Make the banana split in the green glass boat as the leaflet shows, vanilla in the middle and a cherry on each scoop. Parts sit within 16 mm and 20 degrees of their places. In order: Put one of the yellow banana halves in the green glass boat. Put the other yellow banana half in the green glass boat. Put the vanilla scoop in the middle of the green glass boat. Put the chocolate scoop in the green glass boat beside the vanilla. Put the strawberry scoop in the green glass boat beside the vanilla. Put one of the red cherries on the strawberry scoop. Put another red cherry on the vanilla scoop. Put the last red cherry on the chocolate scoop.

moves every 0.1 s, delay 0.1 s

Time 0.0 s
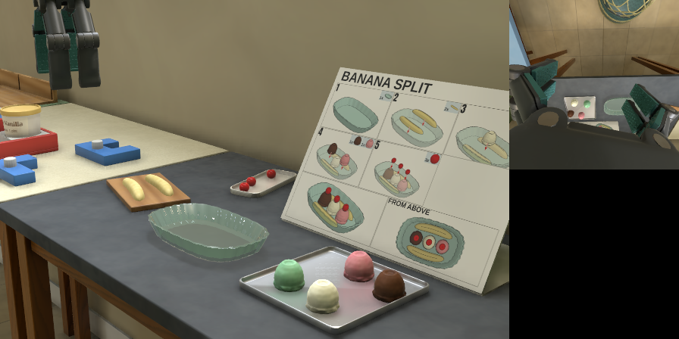C517 R445537453499600501463499593112e409440345

hold
B504500502
R500500500 B513500507
B526500513
B538501519
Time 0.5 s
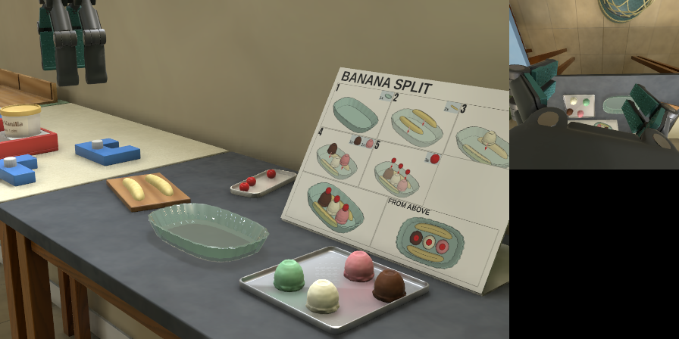C517 R448537456500600501461499592112e412440347

B548501524
R501501503 B556501526
B560501528
B561502530
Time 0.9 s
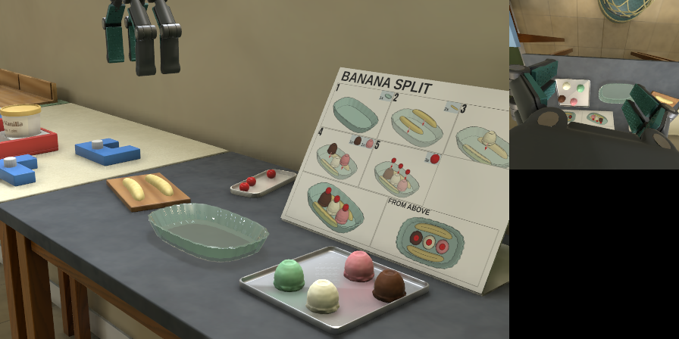C517 R468537480499600501454499589112e443440370

B559502530
B554501525
B546501521
B535501517
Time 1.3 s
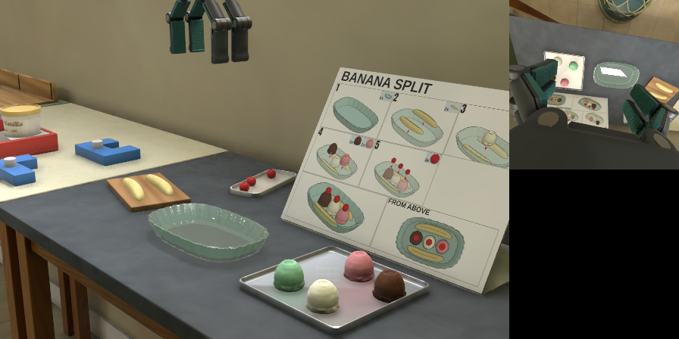C517 R484538502499600500448499585112e463440387

R497498498 B522500510
R497498498
hold
hold
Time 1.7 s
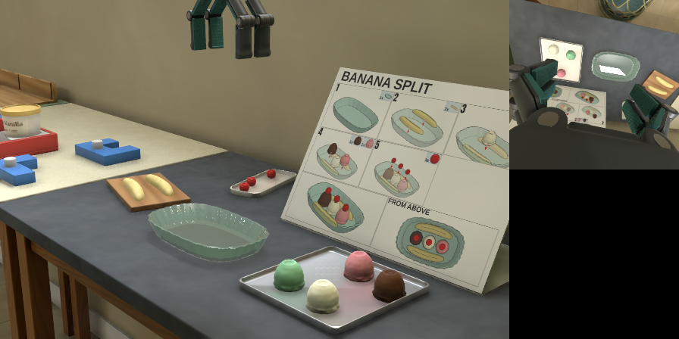C517 R489537509499600500445499584112e474440397

hold
hold
hold
hold
